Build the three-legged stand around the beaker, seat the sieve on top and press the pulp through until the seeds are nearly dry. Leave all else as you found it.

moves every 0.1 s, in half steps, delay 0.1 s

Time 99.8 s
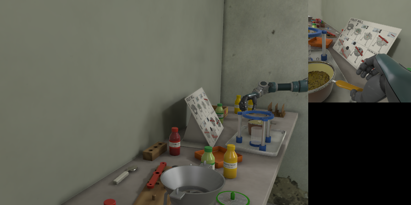C512 R644608704480581445408465481037t515521624i521573625m504573625r487573622l472575609e755573722

R500496497
hold
hold
R501502496
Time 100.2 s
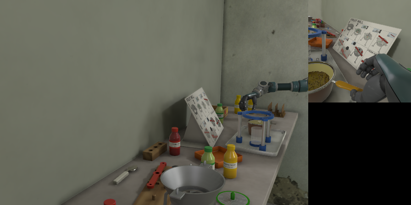C512 R644608704480582445408465481037t515521624i521573625m504573625r487573622l472575609e755573722

R499516489
R497532479498498499500e489512491
R494542471e486516488
R491546468
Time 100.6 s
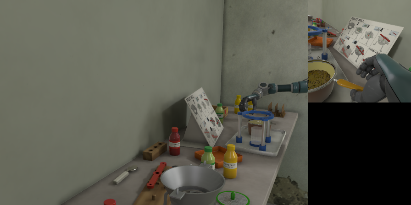C512 R643613702481581445408466481037t515521624i521573625m504573625r487573622l472575609e753575720

R492546467
R492542469
R492538472502500501500
R492534475
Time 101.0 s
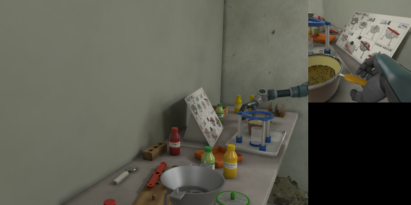C512 R641623695481581445408466481037t515521624i521573625m504573625r487573622l472575609e751580717

R496518483
hold
hold
hold
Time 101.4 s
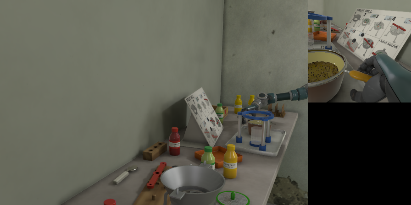C512 R640626693481581445408466480037t515521624i521573625m504573625r487573622l472575609e750582715

hold
Ri501494501m499494502r499493501l499490500
Ri501487497m500488496r499488497l500488499
Ri501487497m500488496r500488497l500488499
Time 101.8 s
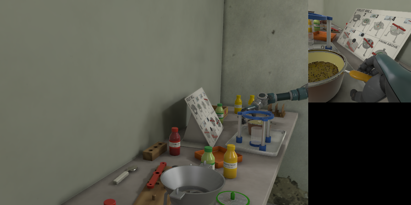C512 R640626693481581445408466480035t515521624i521571625m504571626r487572622l472573610e750582715

Ri500488496m501488495r501488496l502489498
Ri499488495m501489494r501489495l503490497
Ri499488495m500489494r501489495l504490497
Ri499489494m500490493r502489494l504491496
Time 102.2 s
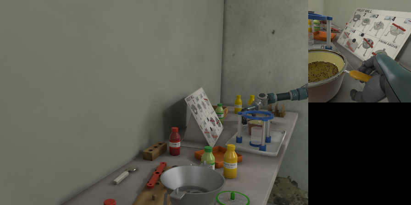C512 R640626693481581445408466480017t515521624i521552620m505553618r488553616l474555607e750582715

Ri499489493m500490492r502490493l503491496
Ri499490493m501491492r501490493l503491495
Ri499492493m500491492r501491492l503492495
Ri499494494m500492491r500491492l504492494
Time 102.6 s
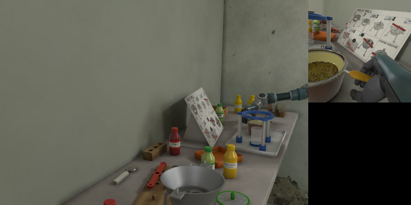C512 R640626693481581445408466481005t515521624i520540612m505542610r490542609l478545602e750582715

Ri499496495m500493491r501492492l503494494
Ri500498496m500496493r501494492l503496495
R500498497498500499500i500499496m501498494l502497496
R500494497496498499500i500499496m500499495r501498495l502498496
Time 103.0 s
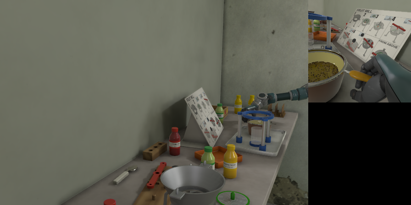C512 R640626693481581445408466481000t515521624i519533604m505533598r491531598l480536594e750582715

R501492498493498499500i500499496m500500495r500499495
R501492498493498499500i500499496m500500496l503499497
R500494497496498499500i500499496m500500496r500500496l502499497
R500492497496498499500i500499496m500500496r500500496l502499497
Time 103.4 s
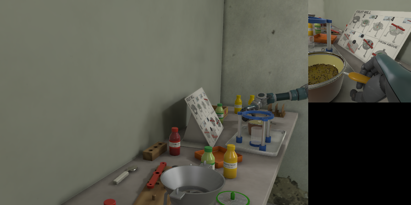C512 R640625693483579441408465481000t515521624i519532600m505532593r491530593l480534591e749582715

R501490498496498499500i500499495m500500496r500500496l502500497
R501486498496498499500i500498495m500501496r500500496l503500497
R501476498i500498495m500501498r500500496l502500497
R501464498i501498495r500500496l502500496
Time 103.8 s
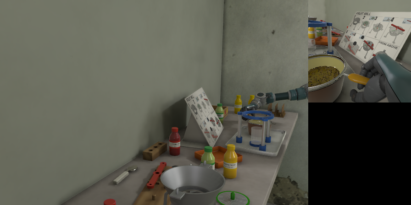C512 R640623693484577438408466481000t515521624i519531594m505533587r491530587l481533587e748581715

R501456498r500501496
R501454498i500500496r500501497l502500496e503476515
R501450498l502500496
R501446498i499502497l502500496
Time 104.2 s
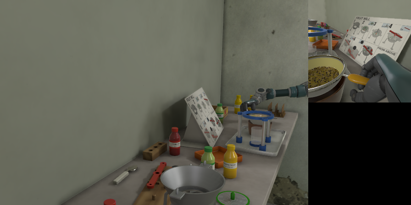C512 R640614693484577438408466481000t515521624i520530591m505533587r491530582l481533582e750576719

R503438497l502500496
R501430498i499501497l502500496
R500426497i499499495
R500422497i500497493l502500498
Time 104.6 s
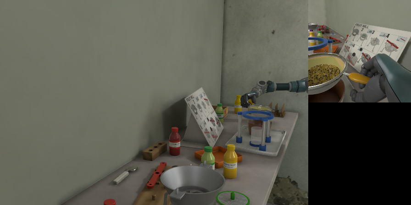C512 R640602693484577438408466481000t515521624i519533591m505533587r491530582l481533578e751573721

R496422489i501496491e496464517
R494432479i502496491
R484456457i502496493
R475480437i502498497
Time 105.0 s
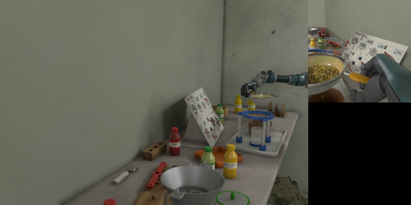C512 R639586692484577438408466480000t515521624i520530585m505533587r491530582l481532577e750565725

R471494427498498499500i500500502
R469496429i498504507
R471498427i498505508
R472500426i499506506
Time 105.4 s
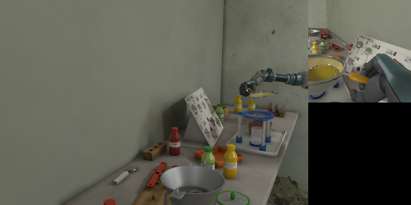C512 R633584678485577438408466480000t515521624i520529587m505533587r491531582l481532577e743566723

R471498427e459498486
R471496427i500501497e458496485
R471498427i500497494e456498481
R471498430i501495491
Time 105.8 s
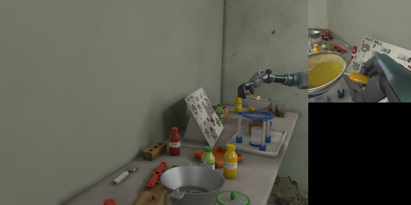C512 R625584660485577438408466480000t515521624i519534592m505533587r491531582l481532577e731566718

R476500439i502495491
R482498453i502496491
R491498474499498502500i502496493
Ri500497496
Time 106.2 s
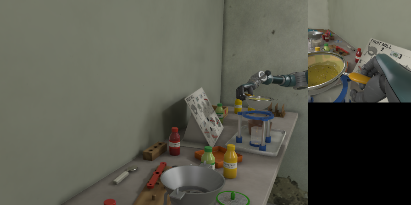C512 R620584649485577438408466480000t515521624i521529584m505533587r491531582l481532577e725566715

Ri498500501
R503498497i498503505
Ri498505507
Ri499505506
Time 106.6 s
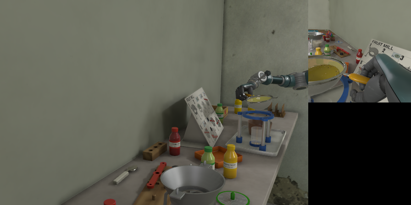C512 R620584649485577438409465479000t515521624i519530588m505533587r491531582l481532577e725566715

Ri500505503
Ri500502499
Ri501498495
Ri501495491
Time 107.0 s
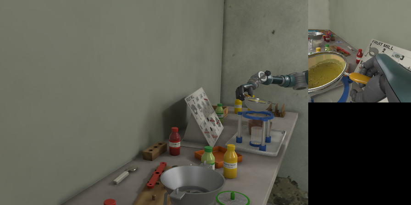C512 R620584648485577438409465479000t515521624i519535592m505533587r491531582l481532577e725566715

Ri502495491
Ri502495492
Ri502496494
Ri500497497
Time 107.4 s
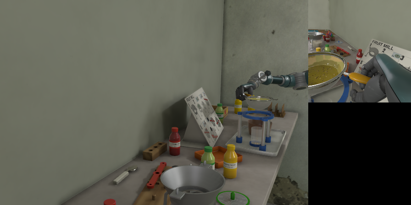C512 R620584648485577438409465479000t515521624i521529585m505533587r491531582l481532577e725566715

Ri498500501
Ri498503505
Ri498505506
Ri499506504
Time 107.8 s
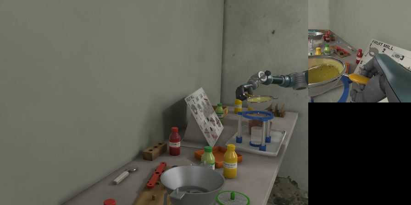C512 R620584649485577438409465479000t515521624i519529587m505533587r491531582l481532577e725566715

Ri500505502
Ri501502498
Ri501498494
Ri501495492
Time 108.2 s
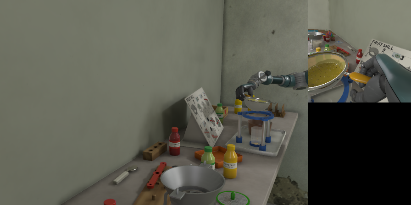C512 R620584648485577438409465479000t515521624i519535591m505533587r491531582l481532577e725566715

Ri502495494
Ri502495495
Ri501495497
R503508497i499496499
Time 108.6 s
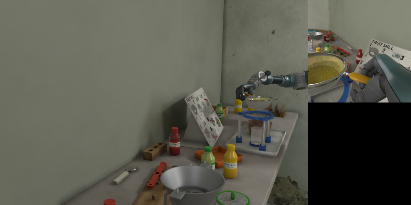C512 R620584649485577438409465479000t515521624i521530586m505533587r491531582l481532577e725566715

R505522497i498499501
R507534498i498503503
R507540498i499506501
R507542498501502498500i499506501
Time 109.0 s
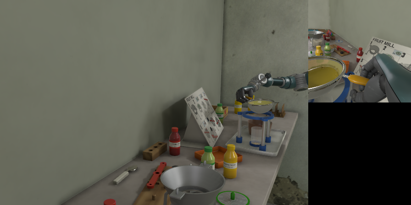C512 R621589649485577438409465479000t515521624i519529589m505533587r491531582l481532577e727570714

R504538498503502500500i500505501
R501534498504502501500i501502499
R500532497504502501500i502499496e501506496
R503528497506502500500i501495493
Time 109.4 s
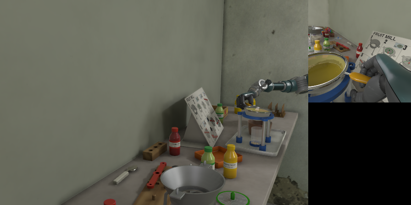C512 R621598649484578440409465479000t515521624i519535590m505533587r491531582l481532577e728572713

R503522500507502501500i502495495
R502518501509504502500i502495497
R500516500510504504500i501495498
R501510498509502502500i499496500
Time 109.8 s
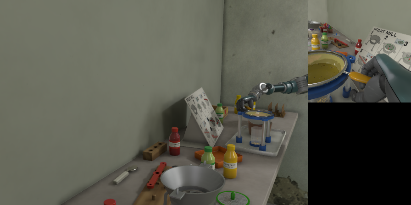C512 R621603649482581444408466479000t515521624i521530586m505533587r491531582l481532577e728572713

Ri497500502
Ri498503502
R500500497i499504502
hold
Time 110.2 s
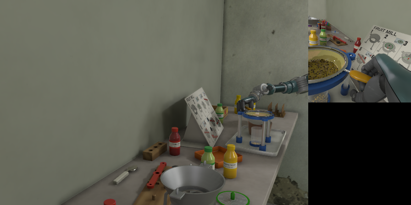C512 R621604650481583447408466479000t515521624i519528587m505533587r491531582l481532577e728572713

hold
Rt500499500i501510518m500512520r498511520l498508516
Ri502535535m499539538r496535537l491541532
Ri503533531r497534532l494536528
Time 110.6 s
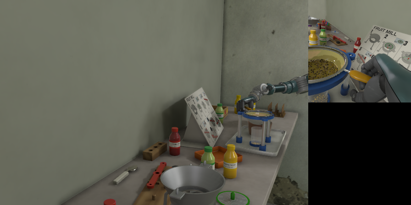C512 R621604650481583447408466479002t515521624i519535599m503539600r490536595l479536588e728572713

Ri502527516m500522514r498523515l496528513
R501500496i499515505m498509503r500515505l497512502
Rl498507500
hold
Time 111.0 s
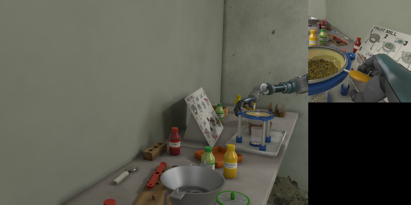C512 R621604650481583447408466479034t515520624i522569624m505570624r488567620l474572609e728572713

hold
hold
hold
R503496500
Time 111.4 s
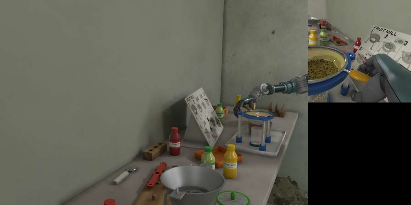C512 R621604650481583447408466479038t515520624i521573625m504573625r488574622l472576609e728572713

R506484508
R507468517
R509456523
R512450526
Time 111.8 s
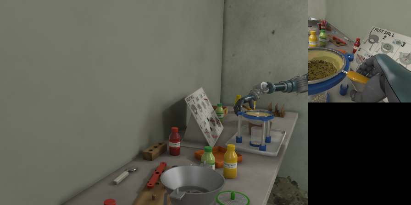C512 R622601652481583447408466479038t515520624i521573625m504573625r488574622l472576609e729571715

R512450529
R512450529
R510454525
R510464519
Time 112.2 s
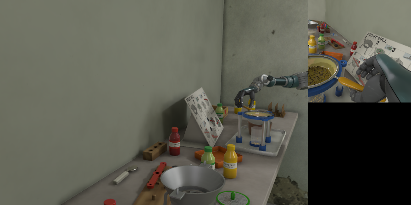C512 R624590659481583447409465479038t515520624i521573625m504573625r488574622l472576609e732566719

R506480508
R502492501
hold
hold
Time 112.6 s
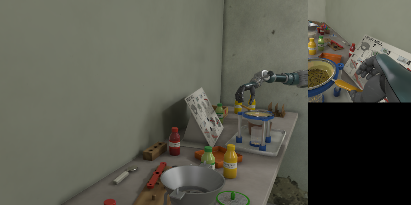C512 R626586662481583447408466479038t515520624i521573625m504573625r488574622l472576609e734564720

R501492493508510497500
R499484492518522492500
R496474489525530487500
R495470488528536482500
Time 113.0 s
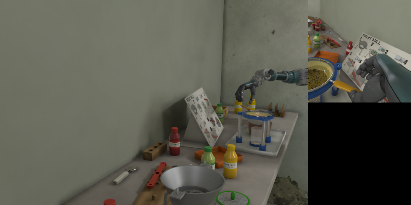C512 R625584661480586454406470484038t515520624i521573625m504573625r488574622l472576609e733560721

R493468486531540479500
R489466488532542478500
R489466488531540476500e424440466
R491466489529538475500
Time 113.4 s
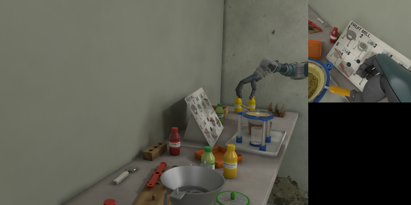C512 R624578660484596479401485507038t515520624i521573625m504573625r488574622l472576609e721550719

R492472491524530476500
R494478492517522480500
R497488495510514488500
hold
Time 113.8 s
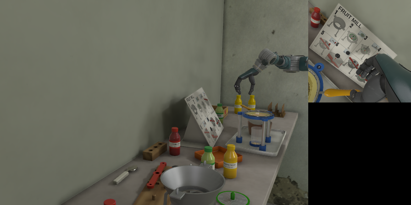C512 R622572659499600499405499530038t515520624i521573625m504573625r488574622l472576609e706538709

hold
hold
hold
hold
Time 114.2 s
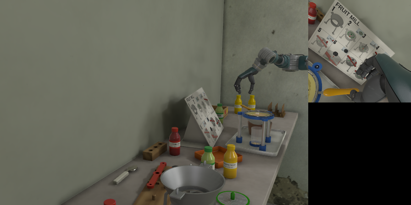C512 R622572660500600500405500531038t515520624i521573625m504573625r488574622l472576609e706538709

hold
hold
hold
Rt500497501i501505501m500502501r500499500
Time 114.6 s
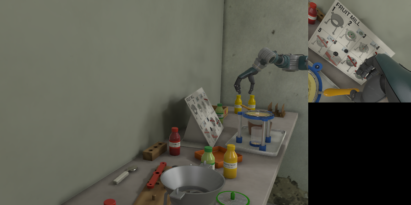C512 R622572659500600500405500531038t515520624i521573625m504573625r488574622l472576609e706538709

Rt499487502i501513502m500510502r500487493l501494499
Rt500476501i502524501m501522502r501470475l505475490
Rt500473498i502524499m502527500r502469456l507466473
Rt500481497i502516497m502522498r501483459l505471459
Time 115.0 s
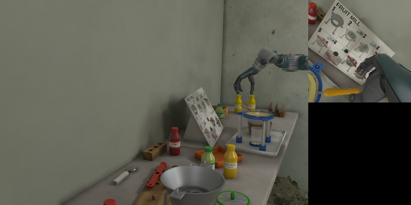C512 R622572659500600500405500531064t515507626i522588628m504584627r489557612l474566607e706538709

Ri501509497r500497474l502488465
Rr501500491l501498481
hold
Rm500501500r501500498l501500498
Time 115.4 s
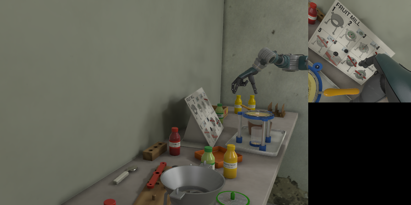C512 R622572659500600500405500531096t515488623i523602626m506606625r489540570l479538564e706538709

Rr500500498l500500498 B501503500
Rr500500498 B502508500
Rr500500498 B504514500
Rr500500498l500501499 B506520500
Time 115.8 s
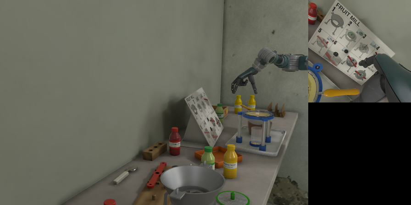C512 R621572658500600500405500531096t515488623i523602625m506606625r490540568l479538561e704538706

B508526500
B509532500
Rl500500499 B510537500
R503500497 B511541500
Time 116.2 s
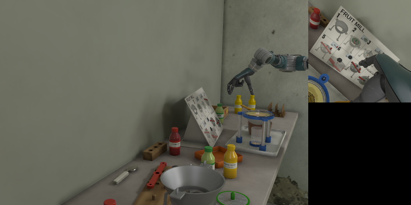C512 R613572651500600500405500531096t515488623i523602625m506606625r490540566l479539560e697538700

B513545501
B514550501
B515554500
B516557500
